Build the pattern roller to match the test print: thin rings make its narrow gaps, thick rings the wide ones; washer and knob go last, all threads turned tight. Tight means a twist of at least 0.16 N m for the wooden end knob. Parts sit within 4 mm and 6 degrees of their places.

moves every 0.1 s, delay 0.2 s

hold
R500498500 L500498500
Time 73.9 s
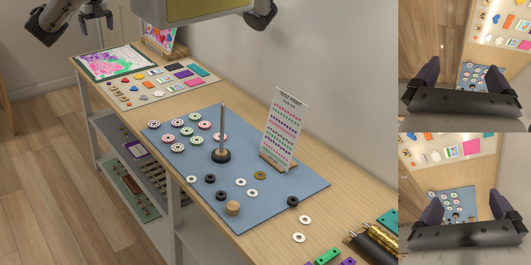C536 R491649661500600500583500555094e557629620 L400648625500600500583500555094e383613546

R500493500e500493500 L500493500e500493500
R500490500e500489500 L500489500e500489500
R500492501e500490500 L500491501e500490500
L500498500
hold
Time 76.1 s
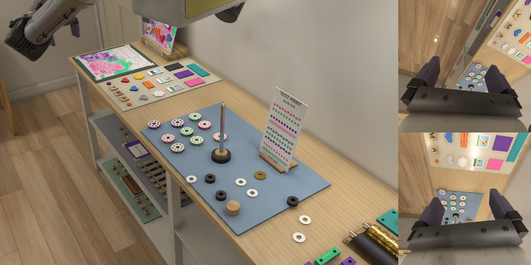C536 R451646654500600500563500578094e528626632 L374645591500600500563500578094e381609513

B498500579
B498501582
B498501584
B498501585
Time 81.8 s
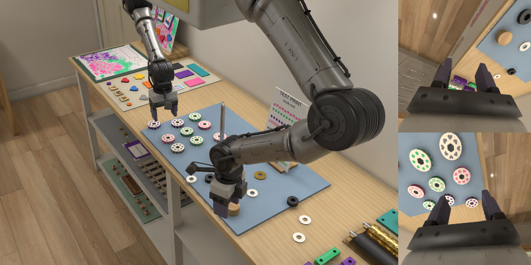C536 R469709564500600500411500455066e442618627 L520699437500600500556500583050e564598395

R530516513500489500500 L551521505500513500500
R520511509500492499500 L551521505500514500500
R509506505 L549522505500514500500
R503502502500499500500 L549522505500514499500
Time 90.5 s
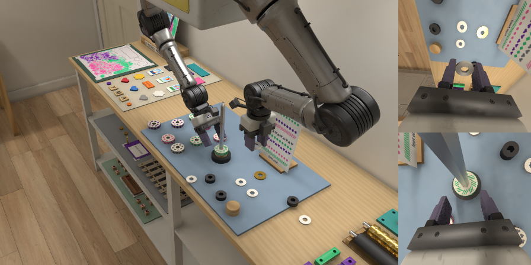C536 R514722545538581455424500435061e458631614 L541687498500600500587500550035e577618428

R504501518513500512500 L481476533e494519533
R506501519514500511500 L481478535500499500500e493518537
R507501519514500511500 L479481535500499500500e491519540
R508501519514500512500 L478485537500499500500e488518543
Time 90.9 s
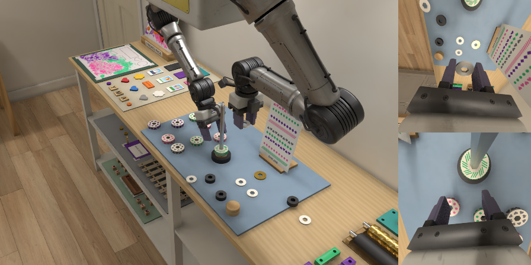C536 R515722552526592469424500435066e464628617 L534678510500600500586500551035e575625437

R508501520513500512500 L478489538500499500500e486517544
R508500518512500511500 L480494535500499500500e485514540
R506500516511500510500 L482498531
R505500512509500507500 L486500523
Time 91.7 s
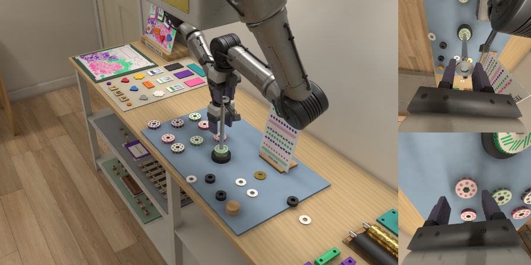C536 R520722565500600499424499435066e481625616 L519672534500600500585500553035e565636467

hold
hold
R500508496 L500506500
R499515492 L499512500500501500500
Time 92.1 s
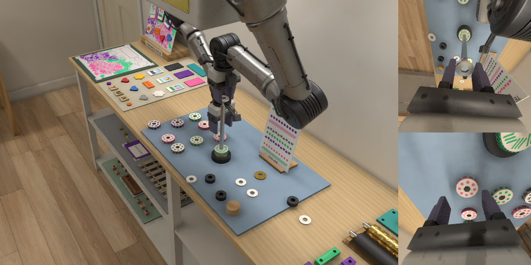C536 R520722565500600500424500435066e482625616 L519672535500600500585500553035e565636468

R498517492 L499515499
R499516498 L499513500
R500515501 L501512501
R500514501500500500483 L501512500501500501500
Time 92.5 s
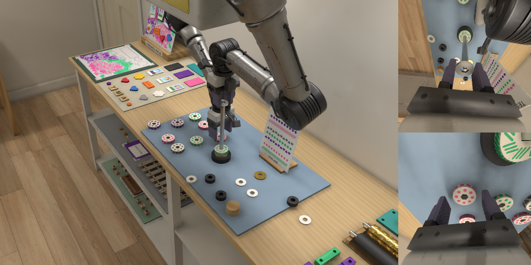C536 R519728563500600500424500435066e482628612 L519676534500600500585500552035e564636467

R500510500 L500513500506500504500
R500506500 L500514500512500507500
R500503499 L500514500515500509500
L499513500516500510500
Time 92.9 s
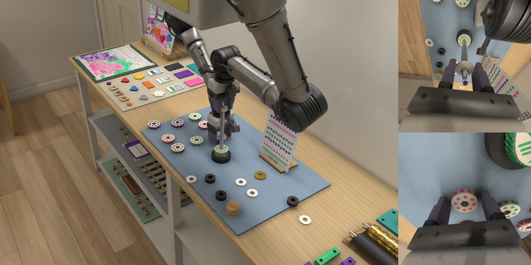C536 R520733563500600500424500435065e483630608 L519683535495600508585500552035e565636462

R500500500 L500513500517500510500
L500512500516500510500
L500509500516500510500
L500506500516500509500
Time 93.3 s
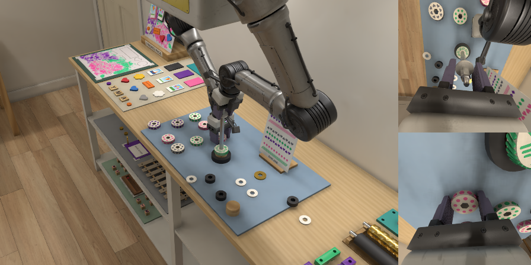C536 R519734563500600500424500435051e483630608 L519687535483594528585500553035e566634452

L500508500516500509500
R500499500e496501500 L499511501516500510500
R500496500 L500513501516500510500
R499492500 L500515500515500509500
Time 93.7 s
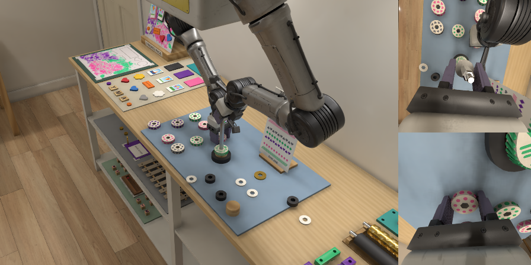C536 R520734563500600500424500435051e483630608 L519692535469580551585500553035e567631441

R501487500 L500520500509500506500
R501482500 L500525500
R500478499 L500532501
R500475498500499500500 L500538500
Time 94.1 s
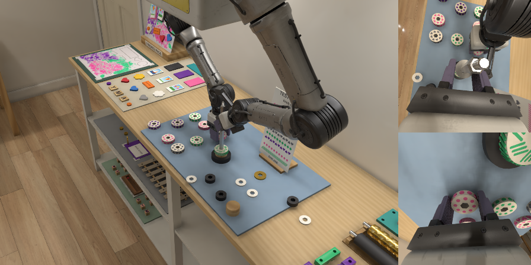C536 R520728563500600500424500435051e482628611 L519700535462569561585500552035e568631441

R500472497 L500540500
R500471496500499500500 L500538500500500500510
R500470495500498500500 L500526500
R500470495 L500513500
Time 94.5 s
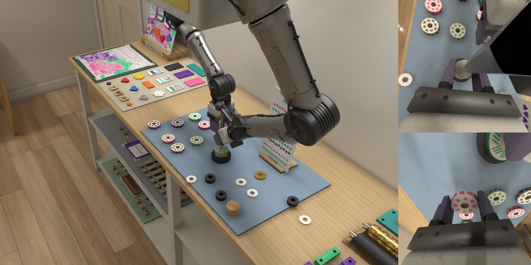C536 R519718562500600500425500434051e481626615 L519714535462569561585500553035e566633447

R499471495
R500471495500499500500
R500471495500498500500 L501500499
R500470495 L502499497
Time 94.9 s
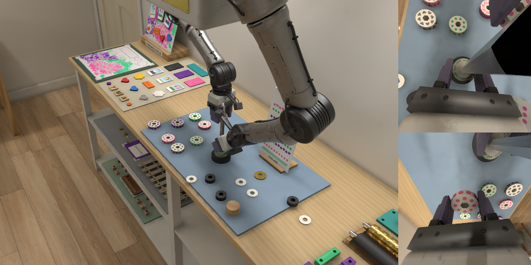C536 R519706560500600500426500433051e481622620 L519720535462569561585500553045e565635451

R500470495500499500500 L506498491497500498500
R500471495500499501500 L510497484494500496505
R500471495500498501500e500495505 L517496473490500493500e502493474
R500470495 L525497466487500491500e506489471
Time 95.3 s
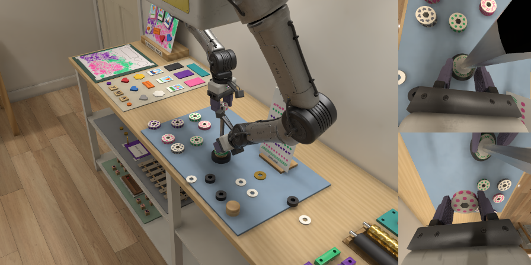C536 R519692557500600500428500431051e482618624 L521719531464573558585500553045e566633448

R499471493500499500500 L533499460486498491500e514484476
R501472492500499500500 L539502459487496491500e521481482
R501473488500498500500 L541504458487496490500
R500475484500498500500 L541505459487496490500
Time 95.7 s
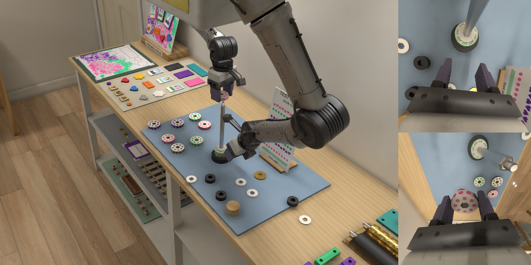C536 R519679555500600500429500430051e483616626 L534718516473587542583499555050e571627437

R499480479 L541505459487496491500
R500485476500499500500 L543505460487495491500
R500490474 L542505459487495491500
R500495475500499500500 L542504459487495491500
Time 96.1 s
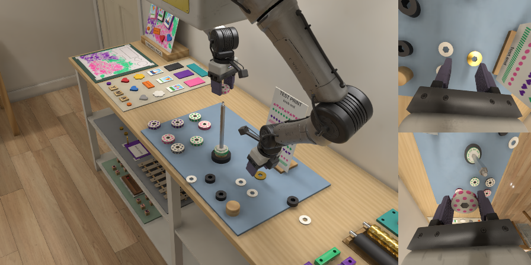C536 R519671548500600500430500428051e487617623 L549720501483595526580498560050e577621433

R500498478 L540504460488496491500e509487491
R499500481 L537504464489497491500e506489492
R499501487 L528503473491497493500e504493495
R500501492 L520502482494498496500
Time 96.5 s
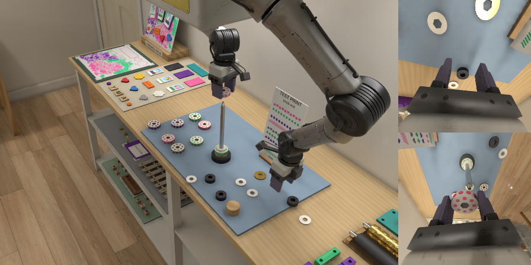C536 R519669538500600500431500427051e492621616 L567722483494600508576499565050e583614430

R500500496 L509501491497499498500
L503500497
hold
R500500500
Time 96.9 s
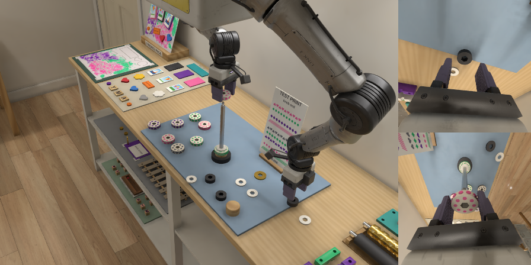C536 R519669534500600500431500427051e494623612 L574722477500600500574500567050e585611428

R500502500 L499502500
R501510500500502500500 L499510500
R501519500500504500500 L499519500
R501520499500504500500 L499523501
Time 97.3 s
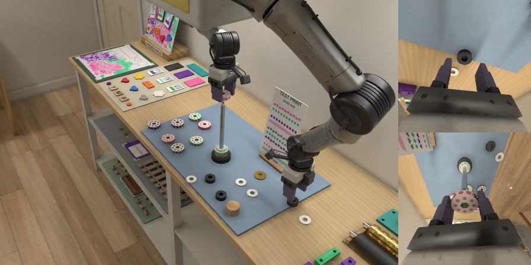C536 R519670535500600500431500428051e494623612 L574723477500600500574500567050e585611428

R500516499 L500522500500500500482
R500512500 L501516500
R500512500499500499500 L500508500
R501512500494500495500 L500503500
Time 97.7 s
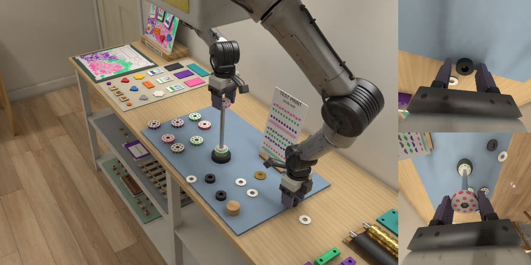C536 R519677534500600500428500431051e493624611 L574732477500600500574500567050e582616433

R501513500489499490500
R500514500487499487500
R500514499486500486500
R500514500486500486497
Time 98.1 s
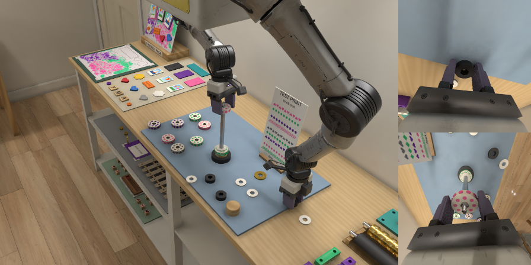C536 R520683534510599490429500430051e488624614 L574733477500600500574500567035e582618434

R501513500486500487500
R501510500486500487500
R501507500486500486500 L500500501
R500509500486500486500 L500496501
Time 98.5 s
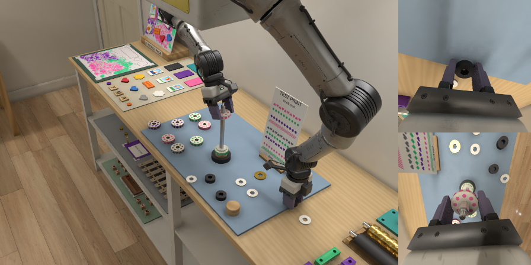C536 R520688534528591471428500430051e476625619 L574733477500600500574500567035e582618434

R500511499486500487500 L500491501
R501513499486499487500 L499484501
R501515500487499487500 L497479503
R500521500492500492500 L492476508500502500500
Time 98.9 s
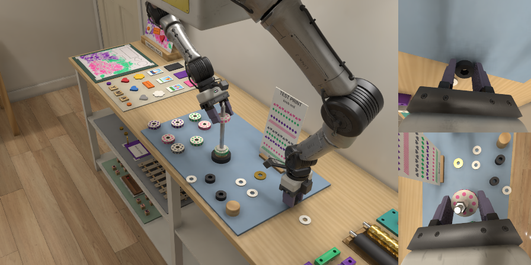C536 R520692534545576453428500431051e464625621 L574731477500600500574500567035e582617433

R500528500 L489475512500504500500
R501534500 L485476516500505500500
R499540500 L483477517499506500500
R500542500 L482478518499506500500e497501498
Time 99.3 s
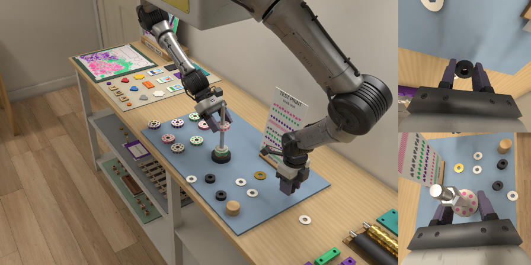C536 R520702534551567447428500431051e456629617 L570721481500600500577500564035e584613430

R500540500500499500510 L483477519500505500500
R500527500 L483478518500505500500
R500513500 L483478518500506500500
R500504501 L483477519500506500500
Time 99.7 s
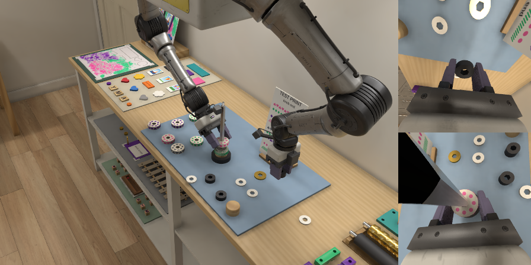C536 R520719533552567447429500430051e455636605 L562710490500600500582500557035e584613430

L483477519500505500500
R500500501 L483477519501505500500
R499499503 L483477518500505501500
R494498507502500502500 L483477517500505501500
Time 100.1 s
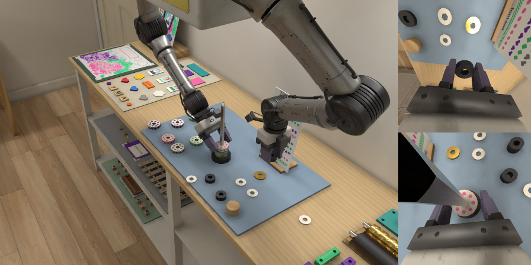C536 R520720534552567447429500430061e455636604 L556701496501600500586500551035e584614431

R488497512505500505500 L483478519500505500500
R480497520508500508500 L482478519500506500500
R473496526510500510505 L482477519500506500500
R465498530511501510500 L483477518500505500500
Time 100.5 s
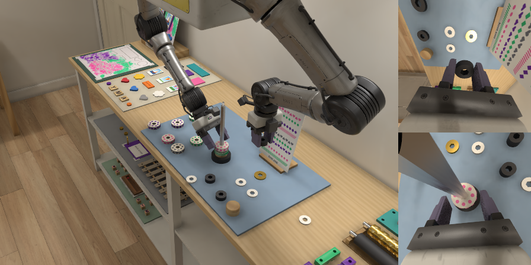C536 R515719539548573451429500430061e455633610 L547690505500600500590500543035e583617437

R460500532511501510500 L483477519500505500500
R457503533511500511500 L483478519500506500500e493513517
R456504533511500511500 L481479519500506500500
R456504531510500510500 L481481519500505500500
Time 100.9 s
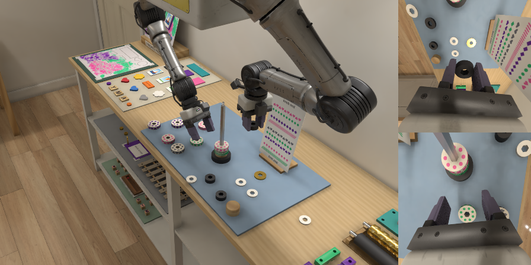C536 R501719550537585462428500430066e453627619 L541682512500600500593500536035e582620442

R456504531510500510500 L480482521500505500500
R456504532510500510500 L479486522500506500500
R456504533511500510500 L478489523500505500500
R456504532511500510500 L478493523500504500500
